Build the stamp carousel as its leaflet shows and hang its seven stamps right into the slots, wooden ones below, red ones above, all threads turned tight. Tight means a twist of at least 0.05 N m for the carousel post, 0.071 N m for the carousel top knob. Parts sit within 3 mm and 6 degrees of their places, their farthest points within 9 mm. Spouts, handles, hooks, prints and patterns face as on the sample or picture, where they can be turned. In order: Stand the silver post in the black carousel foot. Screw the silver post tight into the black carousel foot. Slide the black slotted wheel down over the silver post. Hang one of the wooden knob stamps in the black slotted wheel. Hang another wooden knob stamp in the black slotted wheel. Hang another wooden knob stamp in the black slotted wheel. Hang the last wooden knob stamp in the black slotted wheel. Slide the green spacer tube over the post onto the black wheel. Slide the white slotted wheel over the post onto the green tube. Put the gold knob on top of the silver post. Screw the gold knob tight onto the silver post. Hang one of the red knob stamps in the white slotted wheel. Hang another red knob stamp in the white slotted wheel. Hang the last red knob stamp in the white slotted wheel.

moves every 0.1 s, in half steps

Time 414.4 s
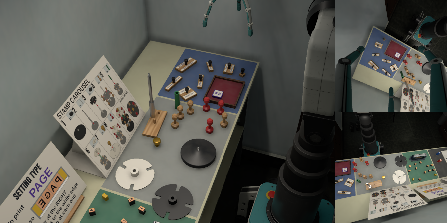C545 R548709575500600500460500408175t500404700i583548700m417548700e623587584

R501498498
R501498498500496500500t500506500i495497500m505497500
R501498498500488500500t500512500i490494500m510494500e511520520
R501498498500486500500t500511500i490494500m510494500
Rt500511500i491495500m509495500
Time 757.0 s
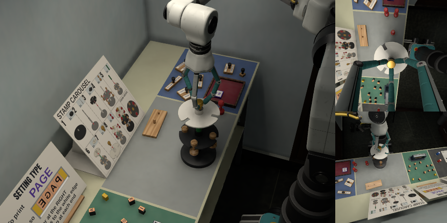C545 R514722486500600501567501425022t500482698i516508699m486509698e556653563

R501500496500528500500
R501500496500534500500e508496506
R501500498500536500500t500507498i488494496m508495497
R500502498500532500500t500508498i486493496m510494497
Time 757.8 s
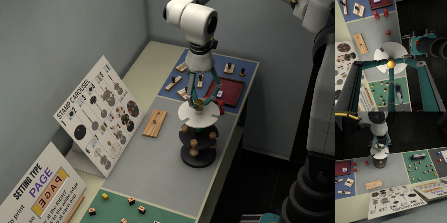C545 R514723485500600500545500411022t500482698i516508699m487509698e556652563

hold
hold
hold
R501502496500508500500
R501502496500514500500
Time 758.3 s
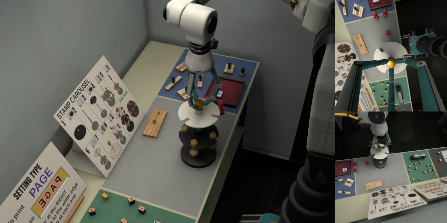C545 R514723485500600500543500410022t500482698i516508699m487509698e557652563

R501500496500520500500
R501500498500522500500
R501500498500518500500
hold
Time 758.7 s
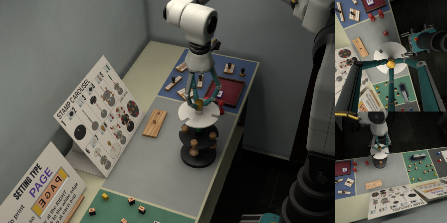C545 R514723485500600500533500406021t500482698i516508699m487509698e557652563

hold
hold
hold
R501502496500508500500
R501502496500516500500
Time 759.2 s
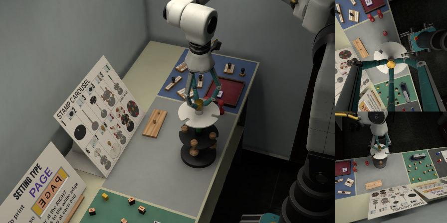C545 R514723485500600500531500405021t500482698i516508699m487509698e557652563

R501500496500522500500i484494494m510492496
R501500498500522500500
R501500498500516500500
hold
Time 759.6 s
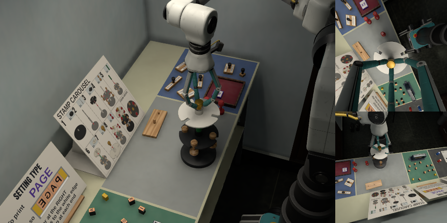C545 R514723485500600500521500402021t500482698i516507698m487509698e557652563

hold
hold
hold
R501500496502508500500
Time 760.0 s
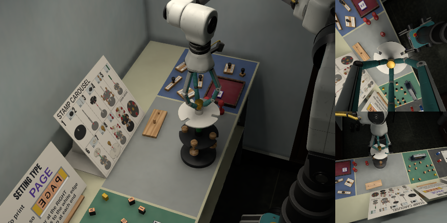C545 R514723485500600500519500402021t500482698i516507698m487509698e557652563

R501500496502516500500
R501500496502522500500
R501500498500524500500
hold
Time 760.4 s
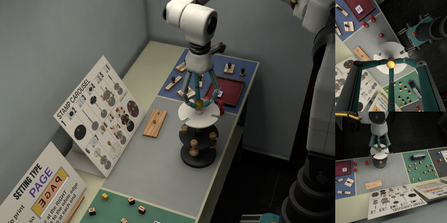C545 R514723485500600501508501400021t500482698i516507698m487509698e556652563

hold
hold
R501500496500502500500m509491497
hold
hold
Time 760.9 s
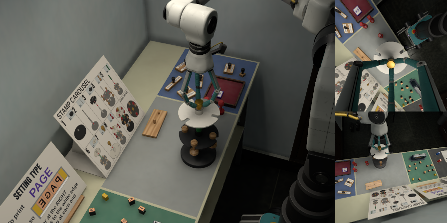C545 R514723485500600500505500400021t500482698i516507698m487509698e556652563

R501500498500508500500
R501500498500516500500
R501500498500522500500
R501500498500524500500i483496495m509490496
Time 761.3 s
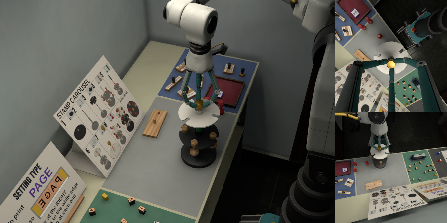C545 R514723485500600500497500400021t500482698i516506698m487509698e557652563

hold
hold
R501500496502506500500
Rt501509498i482498495m507488496
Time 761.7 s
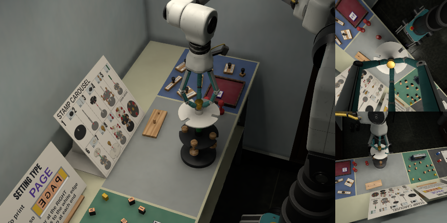C545 R514723485500600500491500400021t500482698i516506698m487510698e557652563

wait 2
Rt500508497i487499496m506491497
Rt500503499i496500499m502497499
Rt500499500i501500500m500501500
Rt500499500i502501500m499501500
Rt500499500i502501500m498501500
Rt500498500i502501500m498501500
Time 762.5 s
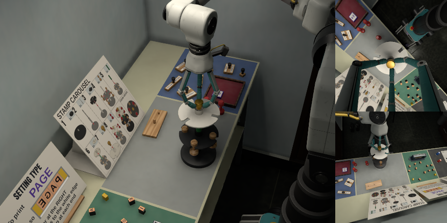C545 R514723485500600501491501400026t500479699i518507698m486511699e556652562

R501490498t500495500i504503500m494503500
R501480498t500495501i504504501m493502501
R502460501i503504501
R504448509i502503501m497500501e522474513
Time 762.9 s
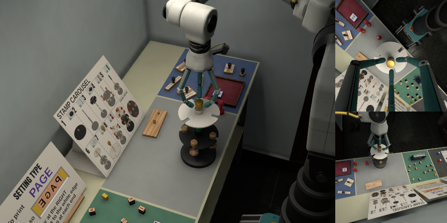C545 R515721485500600501491501400038t500474699i522511699m479513699e556651562

R509446531499502502500e542476523
R515460556498504500500m499500500e569482539
R520492586496506501500i500501500e594506550
R525526607496506501500
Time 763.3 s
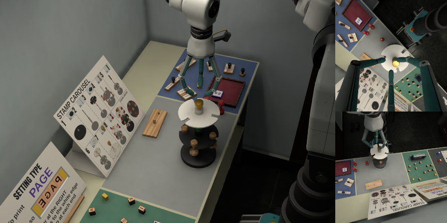C545 R516714491499600500489500401040t500473700i523513700m477513700e564648567

R526566611497506503500
R528594602497504503500
R530618583
R529632563498502500500
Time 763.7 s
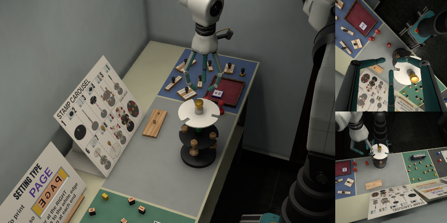C545 R519724508498600497486497401040t500473700i523513700m477513700e582656575

R530640540498502500500
R529646520e545556508
R527642502e525550502
R522632489500502502500
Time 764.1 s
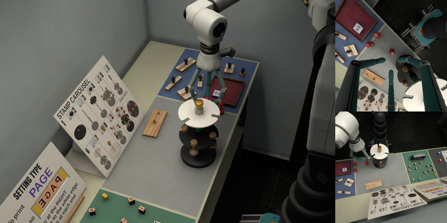C545 R523747515498600496486496401040t500473700i523513700m477513700e589665577

R515604486
R510574489
R504542493
hold
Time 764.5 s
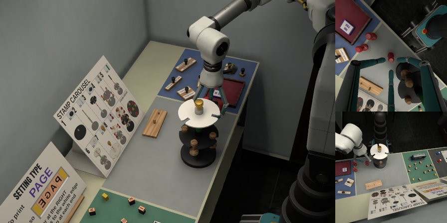C545 R526764513498600496485496401040t500473700i523513700m477513700e589671576

hold
hold
hold
R502504500t500503500i497498500m502498500
R502510500t500503499i497498499m503498499
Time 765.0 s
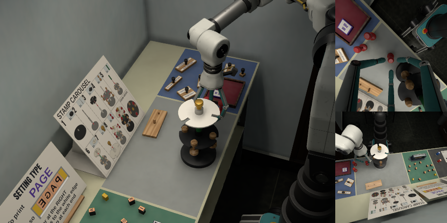C545 R526765513497600496485496401039t500474700i522513700m478513700e589671576

R504524499500500498500t500507498i491495497m509495497
R503532497t500501500i499500500m501500500
R503532497t500503499i496497499m504498499
R501526498t500499501i502501502m498501502
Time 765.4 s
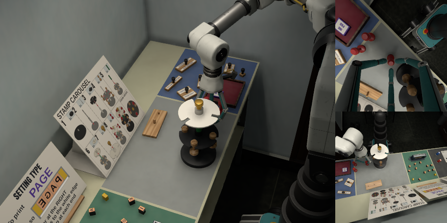C545 R526769513499600496485495401028t500479699i517510698m482510698e589673576

R501516498t500502500i497498500m503498500
Rt500499501i502502501m498501501
hold
hold
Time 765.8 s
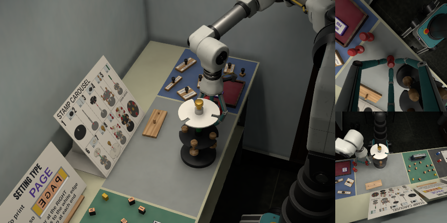C545 R526772513498600496485495401029t500479699i518511699m482510699e588674576

hold
R500498498500498500500t500502500i498498500m502499500
Rt500508500i493496500m507496500
Rt500501500i499499500m502499500
Rt500505499i493496498m507496498
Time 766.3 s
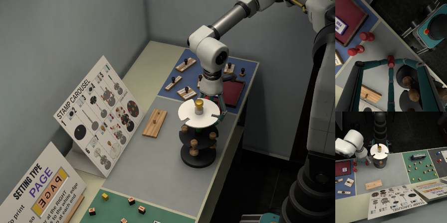C545 R526772513499600495486495401021t500483699i515509700m485509700e588674576

Rt500509497i488493496m512493496
R501496498t500511496i486492495m513492495
R501490498
R501480498
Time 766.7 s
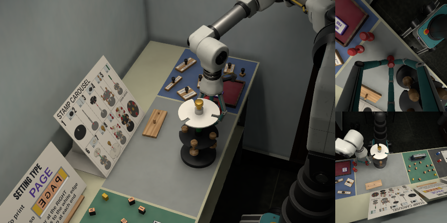C545 R526772513499600495486495401018t500484698i513508699m487508699e589674576

R500458498
R496436499
R482404504500494500500e506456509
R469378507500486500500
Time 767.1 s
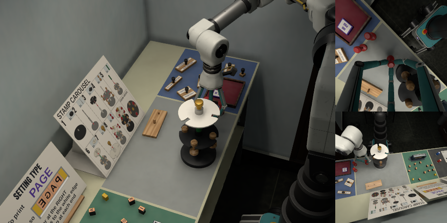C545 R526765513498600495486495401018t500485698i513508699m487508699e589671576

R453362509502480500500
R444358505504476499500
R439360494506472499500
R442368479508468498500
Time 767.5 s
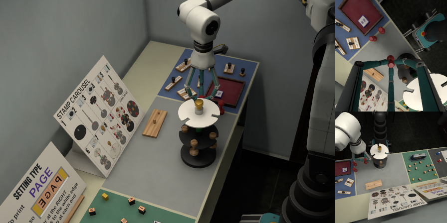C545 R517742515499600497498497400018t500485698i513508699m487508699e584662576

R455396463508468498500e431452477
R473426453506472499500
R486458456504480499500
R496478466
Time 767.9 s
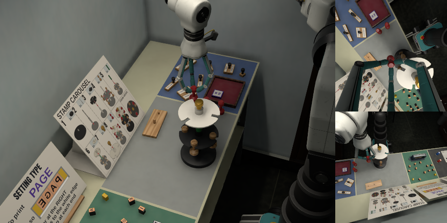C545 R512729510500600500512500401018t500485698i513508699m487508699e574656572

hold
R502496489
hold
hold
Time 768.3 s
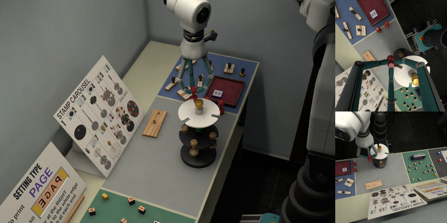C545 R511728507500600500516500401018t500485698i513508699m487508699e572655571

hold
R502498491t500509498i488491495m513493495
R502498483
R503500470
R504502462
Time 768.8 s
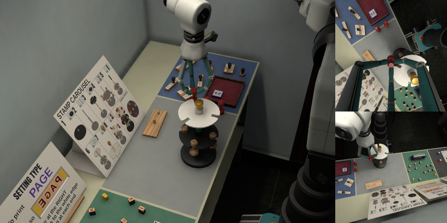C545 R512728505500600500515500401018t500484699i513507699m488508699e571655571

R505504458
R507504457
R506506464
R505508470
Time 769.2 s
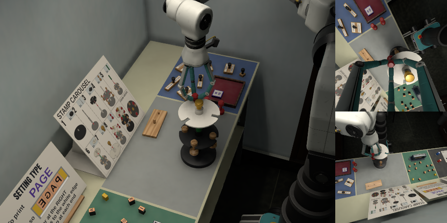C545 R512729499500600500516500401018t500484699i513507699m488508699e567656569

R504508481i487493495
R504506489
hold
R501500496
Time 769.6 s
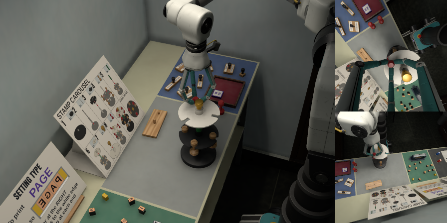C545 R513730497500600500515500401018t500484699i513508699m487508699e565656568

hold
hold
Rt500505499i493496498m506496498
R501498498500498500500t500499500i500500501m500500501
Ri501500500m499501500
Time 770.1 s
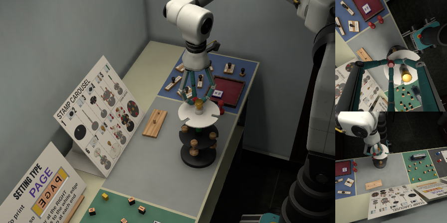C545 R513730497500600500516500401020t500483699i514508700m486508699e565657568

Rt500499500i501501500m499501500
Rt500498500i502501499m499501499
R501496498t500497500m498501500
R501490498t500492500i507504500m493504500
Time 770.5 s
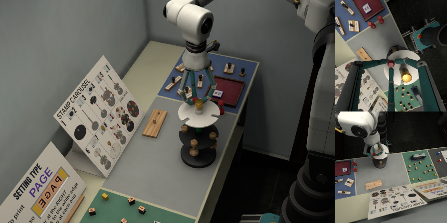C545 R513730497500600500516500401024t500481699i516509699m485509699e565657568

R501478498500502500500m493504500
R502460500i505503500m494503500
R505444505i502501500
R520446524500500500500t500499500
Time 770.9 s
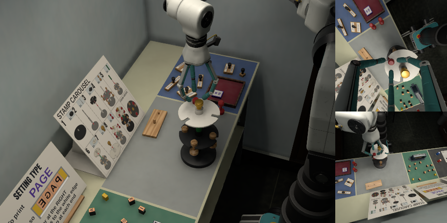C545 R513726498500600500516500401039t500474699i522513699m477513699e566655568

R535458545500498500500
R554490574e600498540
R568524591e625510545
R573556600
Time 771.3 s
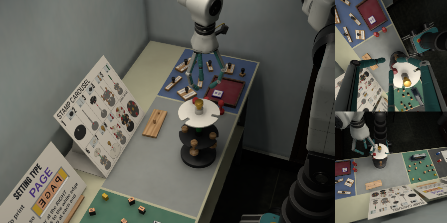C545 R521724510500600500516500401040t500473699i522513699m477513699e578653574

R573578600
R567594595
R564606590502498500500
R558614581
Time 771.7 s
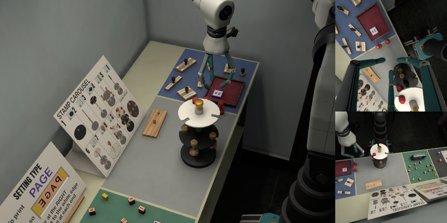C545 R531739525500600499517499401040t500473699i522513699m477513699e599659579

R553622576
R544624564
R537620551
R524596533
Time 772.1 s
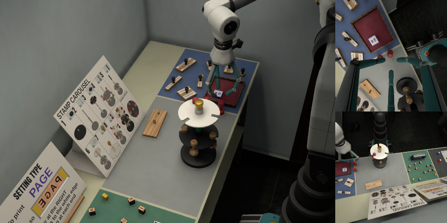C545 R537758535500600500517500402040t500473699i522513699m477513699e611665579

R514570517
hold
R502518500
hold
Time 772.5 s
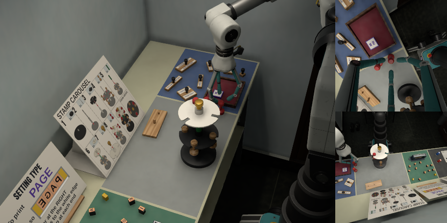C545 R539765537500600500517500402040t500473699i523513699m477513699e612667579

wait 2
R501498498
Rt500502500i498499500m501499500
R501504498t500504500i497498500m503498500e502494501
R501510498t500504500
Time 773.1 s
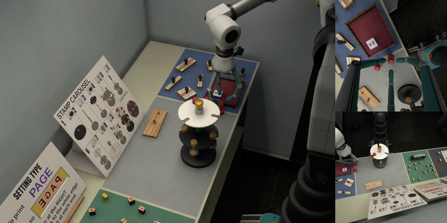C545 R539766537500600500517500402035t500476699i520512699m479512699e612667579

R500522498t500501500m501499500
R499530496t500505499i493496499m506496499
R501532496t500501500i499500500m501500500
R501526498t500505499i495497499m505497499
